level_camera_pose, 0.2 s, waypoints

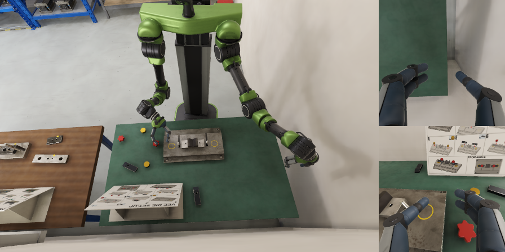R -231 1030 455, 16 44 -89, -98 -3 -19, 50, tips 0 -34 146, 12 33 147, -12 33 147. L 490 965 277, 0 100 0, 99 0 -10, 53, tips 0 36 146, 12 -34 147, -12 -34 147. Base. Camera 1997, -5 88 47, 100 6 0
R442757364516544411402497481050t500500500i500500500m500500500 L623741319500600500599500490053t500500500i500500500m500500500 B500500500

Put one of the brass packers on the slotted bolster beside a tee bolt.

R434759357496552415400494500050m500499500 L623741319499600500600501490054t500501500 B500500499
